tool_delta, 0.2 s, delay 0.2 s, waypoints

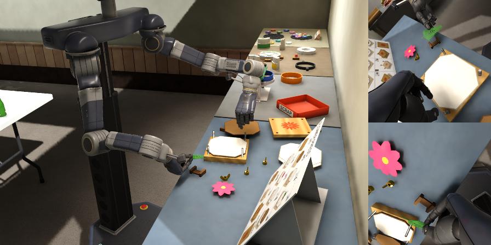R -11 731 1196, 59 12 80, -7 99 -10, 0, tips 15 41 124, 17 53 126, 7 43 69, -10 41 61, -21 40 55. L 218 688 1387, 10 98 18, 47 -21 86, 10, tips 15 -30 124, 15 -65 125, 7 -43 74, -10 -41 66, -21 -39 60. Base. Camera 1658, -2 44 90, 100 5 0

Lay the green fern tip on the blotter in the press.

R460477501500508501500t500505498i501494498m500500501r500499501l500500500 L500500500500500500499t500500500i500499500m500500500r500500500l500500499
